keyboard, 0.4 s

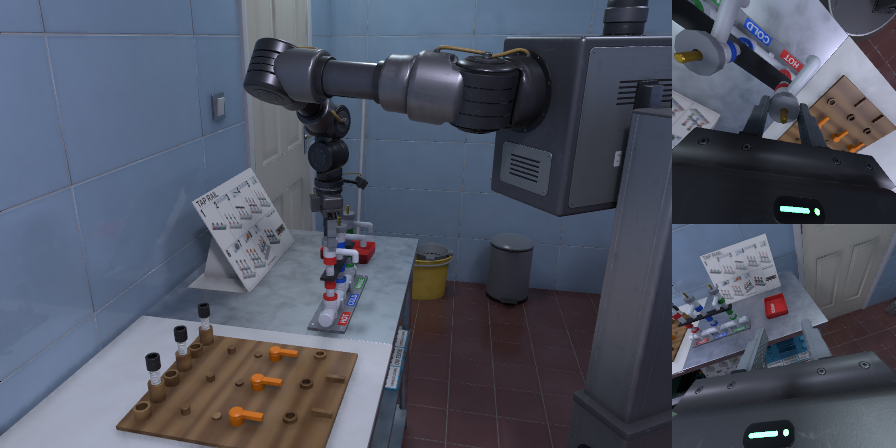R 471 388 1532, -86 35 37, 39 0 92, 48. L -18 460 1206, 0 100 0, 19 0 -98, 39. Camera 682, 0 33 94, 100 1 0

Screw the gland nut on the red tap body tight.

L> z15
